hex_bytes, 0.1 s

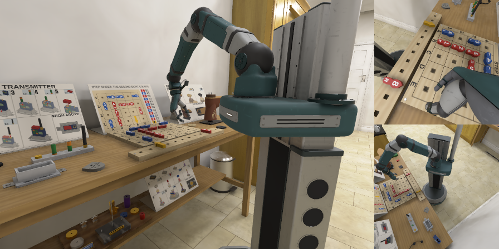R -10 185 1050, 63 77 11, -63 59 -51, 20, tips 15 23 124, 15 72 125, 6 43 74. Base. Camera 250, 0 21 98, 100 -1 0

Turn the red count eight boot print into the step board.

8687FC8357EB804715CB3800800800800800800800800800800800800
